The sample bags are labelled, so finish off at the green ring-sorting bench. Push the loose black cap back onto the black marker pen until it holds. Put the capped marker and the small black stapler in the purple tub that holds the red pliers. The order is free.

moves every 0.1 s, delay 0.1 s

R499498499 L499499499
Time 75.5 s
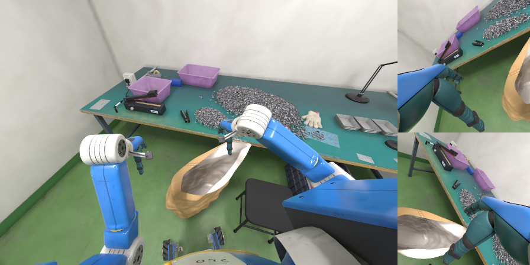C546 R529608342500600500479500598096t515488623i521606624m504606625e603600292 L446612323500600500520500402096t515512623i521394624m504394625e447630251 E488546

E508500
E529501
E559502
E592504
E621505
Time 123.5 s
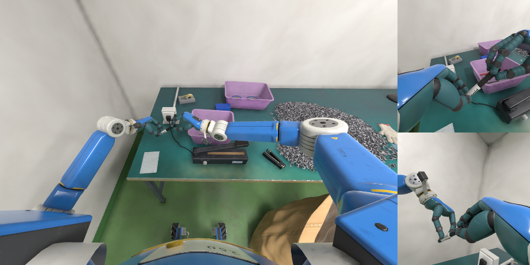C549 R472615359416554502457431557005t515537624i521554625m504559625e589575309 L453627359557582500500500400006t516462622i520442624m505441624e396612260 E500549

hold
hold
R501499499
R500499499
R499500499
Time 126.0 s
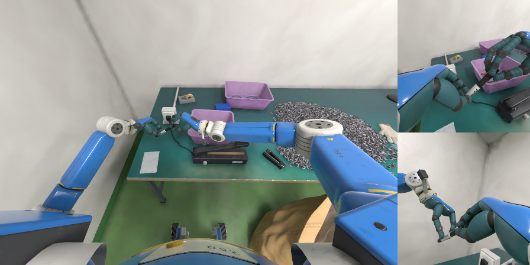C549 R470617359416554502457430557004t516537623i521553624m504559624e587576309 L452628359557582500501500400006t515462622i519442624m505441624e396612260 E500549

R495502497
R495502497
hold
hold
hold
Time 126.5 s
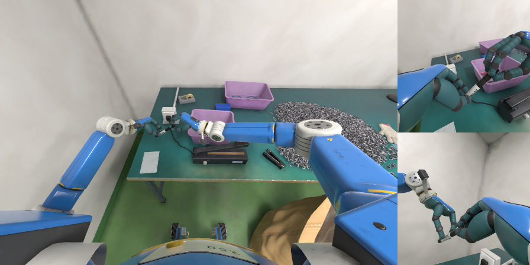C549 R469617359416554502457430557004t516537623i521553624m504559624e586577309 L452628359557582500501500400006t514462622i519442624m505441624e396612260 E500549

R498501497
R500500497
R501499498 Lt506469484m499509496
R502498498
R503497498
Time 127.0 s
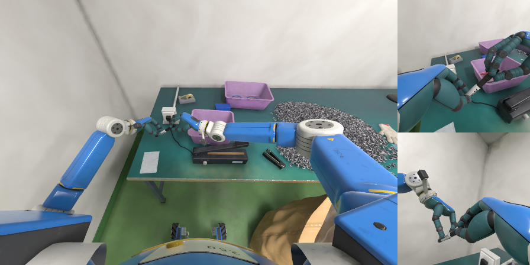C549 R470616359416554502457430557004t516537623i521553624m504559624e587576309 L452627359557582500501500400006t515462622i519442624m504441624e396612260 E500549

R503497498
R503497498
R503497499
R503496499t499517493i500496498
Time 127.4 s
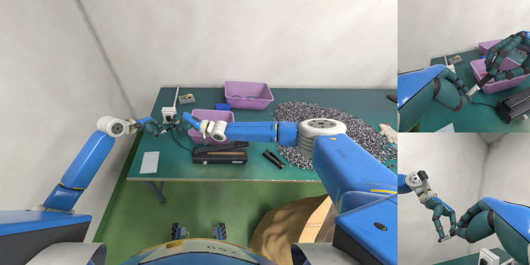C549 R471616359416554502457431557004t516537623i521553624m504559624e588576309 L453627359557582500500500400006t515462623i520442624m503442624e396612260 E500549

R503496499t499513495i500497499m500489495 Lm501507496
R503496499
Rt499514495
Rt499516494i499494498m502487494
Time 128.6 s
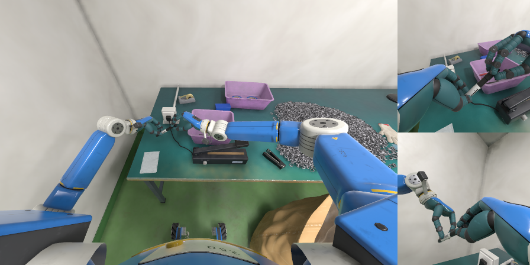C549 R472615359416554502457431557004t516537623i521553624m504559625e589575309 L453627359558582500500500400006t516462623i520442624m504442623e396612260 E500549

R503497499
Lt503468483m500507497
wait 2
R501498499
R499499499t500515494i500495498m500489495
R499499499t500505498i500498499m500496498
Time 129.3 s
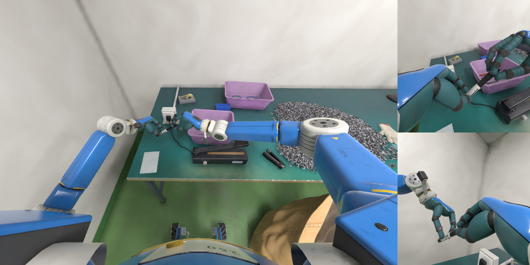C549 R472615359416554502457431557004t516537624i521553624m504559625e589575309 L453627359558582500500500400006t516462623i520442624m504442623e396612260 E500549

R499499499t500499500i500501500m500501500
R500499499t500497500i500503500m501503500
Rt500499500i500501500m501501500
R503497498t500498500i500503500m500502500
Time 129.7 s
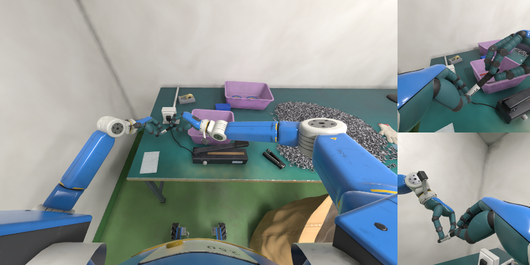C549 R471615359416554502457431557009t516535624i521555624m504562625e588575309 L453627359557582500500500400006t516462623i520442624m504442623e396612260 E500549

R506495498t500494500i500509500m500506500
R510492499t500487500i499518500m500512500
R513490499t500494501i500509501m500504500e507486501
R516489500t500490501i500511501m500507500e508485501
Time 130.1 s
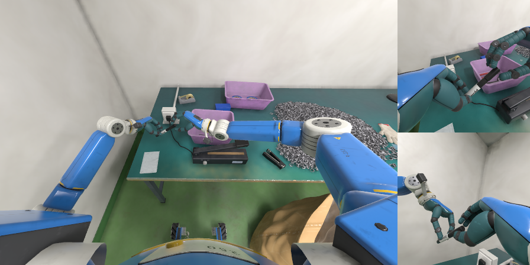C549 R474614359416554502457431557027t516527624i521567625m504570625e590574308 L453627359557582500500500400006t515462623i520442624m503441623e396612260 E500549

R515489500
R510492499
hold
hold
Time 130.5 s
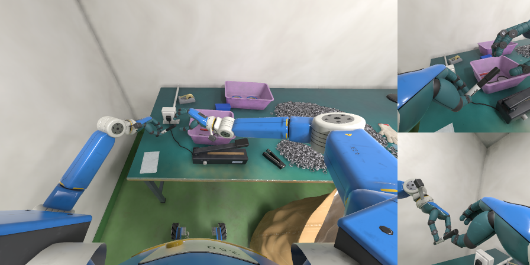C549 R478611360416554502457430557040t515520625i521574626m504574625e594569308 L453627359557582500500500400006t515462623i520442624m503441623e396612260 E500549

R501499499
hold
R504498498499500499500t500499500i500501500m500501500
R510496496497502497500
R517493494495504495500t500498500i500502500m500502500
R525491492493506493500 Lt503468483i500525487m501507498
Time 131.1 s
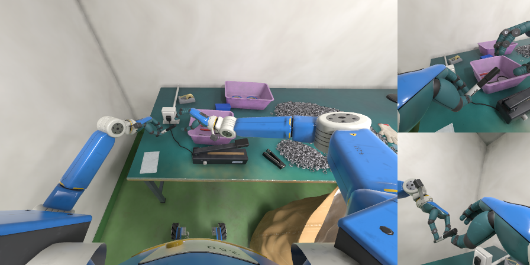C549 R481610359417556502456433560042t515519625i521575626m504575625e596568307 L453627359557582500500500400006t515462623i520442624m503441623e396612260 E500549

R530490491492507491500t500498500i500502500m500502500
R530490489491507490500
R529490488491507490500t500498500i500502500m500502500
R533490489490508489500e523532465
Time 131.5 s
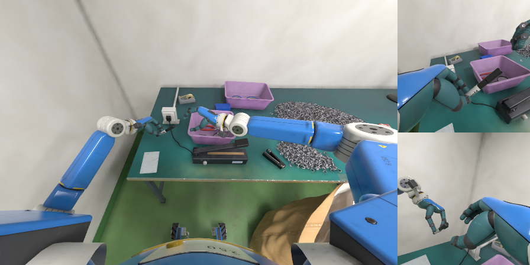C549 R492607356425566502454446571045t515517625i521577626m504577625e607570299 L453627359557582500500500400006t514462622i520442624m504440625e396612260 E500549

R537491491490510488500t500498500i500502500m500502500e521511473 Lt505469484m500509496
R538491491491511488500
R537495489492513489500t500498500i500502500m500502500
R537497489493514489500
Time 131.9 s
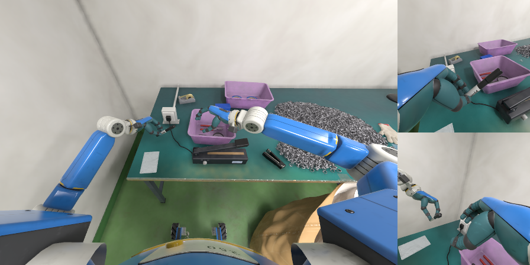C549 R506605353437577502458463583049t515515625i521579626m504579625e616578287 L453627359557582500500500400006t514462622i520442624m504440624e396612260 E500549

R537500488493515490500t500497500i500502500m500502500
R537501488494515490500
R537502489494516490500i500502500m500502500
R536502489494516490500
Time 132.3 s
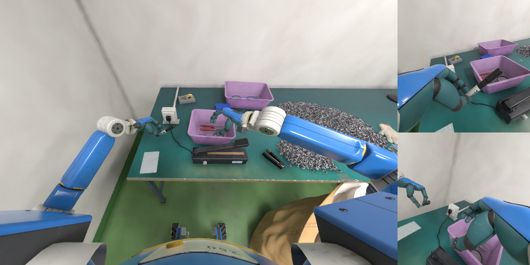C549 R522606349449586507472476593054t515513625i521581625m504581625e623576278 L453627359557582500500500400006t514462622i520442624m504440624e396612260 E500549

R536502489494516490500t500498500i500502500m500502500
R536502489495515490500
R536502490495515490500t500498500i500502500m500502500
R536502490494515490500
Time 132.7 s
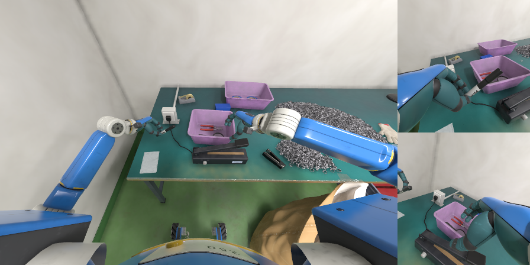C549 R537607345462592510491486599057t515511625i521583625m504583625e628571272 L453627360557582500500500400006t514462622i520442624m504440624e396612260 E500549

R536502490494516489500t500498500i500502500m500502500e507482493 Lt506469484i499524488
R536503489494516489500
R536503490494516489500t500497500i500502500m500502500
R536503490494515490500
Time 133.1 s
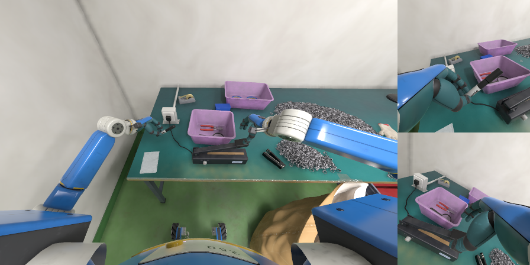C549 R552609341478597509511494599061t515509625i521585626m504585625e631564268 L453627360557582500500500400006t514462622i521443624m504440624e396612260 E500549

R536502490494515490500t500498500i500502500m500502500
R536503491494516490500
R537504492494516490500
R538507495495516492500
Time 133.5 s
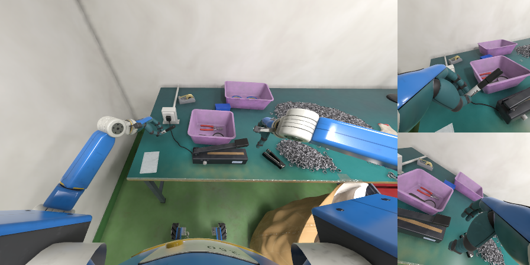C549 R567611338492600504531499595065t515507625i522587626m504587625e632560265 L453627360557582500500500400006t514462622i521443624m504440624e396612260 E500549

R541511498496516494500
R544517503498517496500 Lt506468483i498523487
R547521507499517498500e503497491
R548524510500517499500
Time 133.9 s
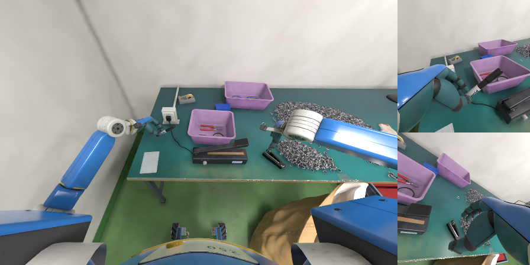C549 R583617338500600500552500586065t515507625i522587626m504587625e634558262 L453627360557582500500500400006t515462622i522443624m504440624e396612260 E500549

R549524511500517499500
R548525511500517500500
R547525511500517500500
R545527510500517500500
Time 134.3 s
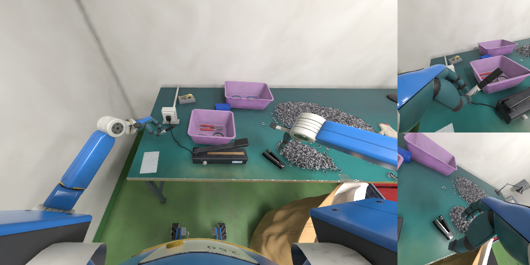C549 R602626343500600499570501571065t515507625i522587626m504587625e634559259 L453627360557582500500500400006t515462622i522443624m504440624e396612260 E500549

R542529509501516499500
R535534509501513499500
R526539508501510499500 Lt507468483i498523488m501510495
R515545508500506500500
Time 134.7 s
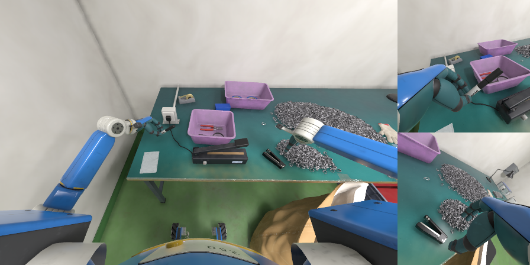C549 R618640347500600499583501556065t515507625i522587626m504587625e633565260 L453627360557582500500500400006t515462622i522443624m504440624e396612260 E500549

R507549507500504500500e488531512
R503550506e486531513
R501544506501501499500e486528511
R500535504501501499500e488523508
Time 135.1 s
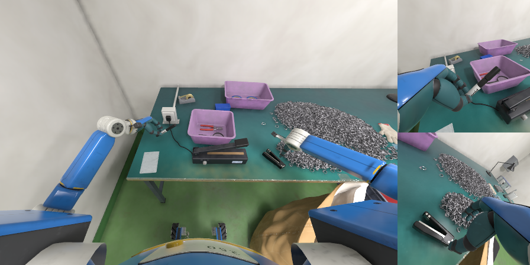C549 R622659350500600499586501552065t515507625i522587626m504587625e629577264 L453627360557582500500500400006t516463623i520442624m505442623e396612260 E500549

R499524502 Li500524487m500508497
R499512501
hold
hold
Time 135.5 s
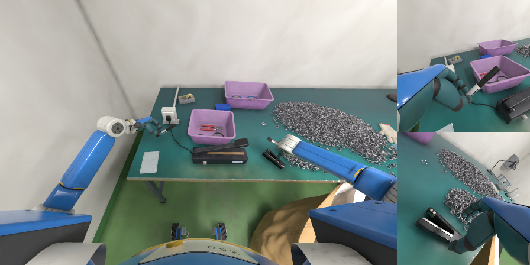C549 R622668351500600499586500551065t515507625i522587626m504587625e625584266 L453627359557582500500500400006t516463623i520442624m504442624e396612260 E500549

hold
R500498499
hold
R499498499
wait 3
R500502500
R500506500500501500500
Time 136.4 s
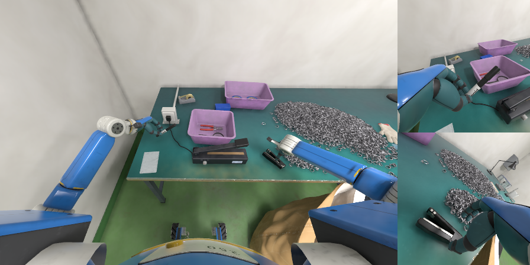C549 R621668351500600500586500551065t515507625i522587626m504587625e625584266 L453627360557582500500500400006t516463623i520442624m504442624e396612260 E500549

R500512500
R500516500500501500500
R500520500500501500500t500504500i499497500m500498500
R499522500501502500500t500499500i499500500m500499500
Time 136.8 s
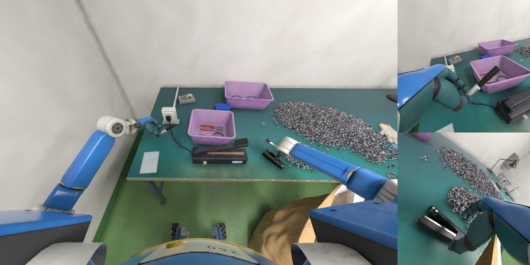C549 R622674351500600499587500550065t515507625i522587626m504587625e623587267 L453627360557582500500500400006t516463623i520442624m504442624e396612260 E500549

R499521499t500506500i500495500m500497500
R499519499500501500500t500498500i501500500m500500501
R500515500500501500500t500504500i500497500m500499500
R500510500t500498500i500502500 Lt504468483
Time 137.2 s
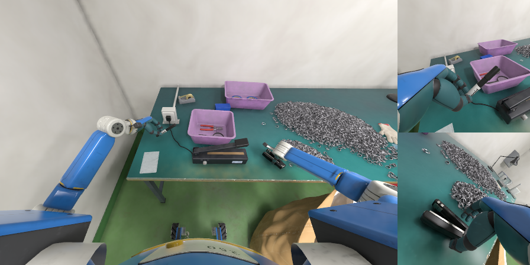C549 R622682352500600499588500548060t515509625i521584626m504585626e620592268 L453627360557582500500500400006t516463623i520442624m504442624e396612260 E500549

R500505499
Rm500501500
Rm500501500
Rt500503500i500495500m500495500
Rm500495500
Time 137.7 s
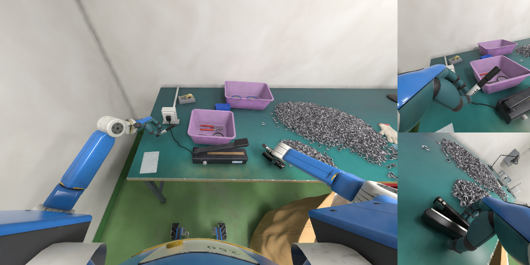C549 R622685352500600500588500548062t515509625i521585626m504585625e618594269 L453627359557582500500500400006t516463623i520442624m504442624e396612260 E500549

Rm500495500
Rt500503500i500495500m500495500
Ri500495500m500495500
Rt500503500i500495500m500495500
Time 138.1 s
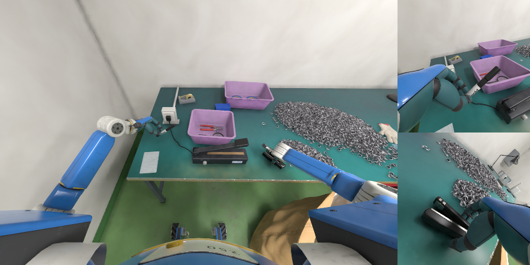C549 R622685352500600500588500548053t515512625i521580626m504579625e618594269 L453627359557582500500500400006t516463623i520442624m504442624e396612260 E500549

Rt500504500i500495500m500495500
Rt500504500i500494500m500495500
Rt500505500i500494500m499500500
Rt500505500i500494500m500502500
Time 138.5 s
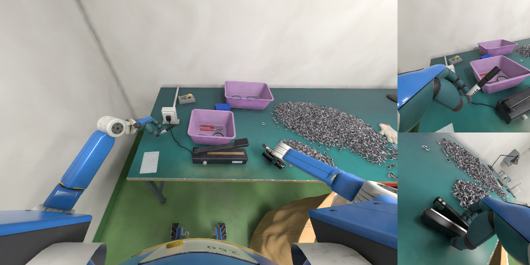C549 R622685352500600500588500548043t515516625i521573626m504573625e618594269 L453627359557582500500500400006t516463623i520442624m504442624e396612260 E500549

Rt500501500i500498500m500499500
Rt501509498i500493498m500495499
Rt501518496i499488497m500492498
Rt502524494i499484496m500492498
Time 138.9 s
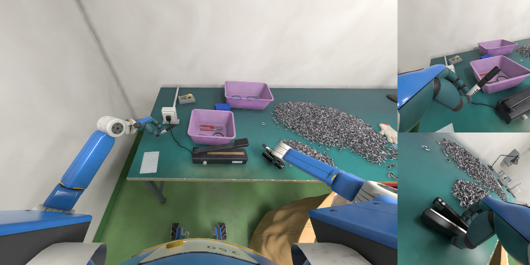C549 R622685352500600500588500548039t515518625i521571626m504572625e618594269 L453627360557582500500500400006t516463623i520442624m504442624e396612260 E500549

Ri499485496
Rt501522494i500483495m500492498
hold
hold
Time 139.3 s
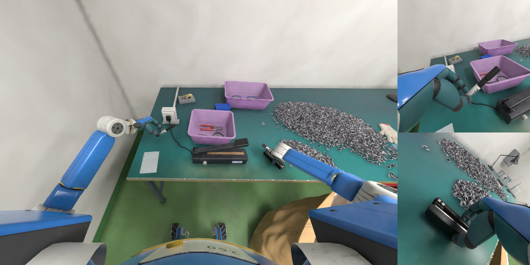C549 R622685352500600500588500548031t515522624i521568625m504569625e618594269 L453627359557582500500500400006t516463623i520442624m504442624e396612260 E500549

R499496500
R499494500
R499490500
R500488499
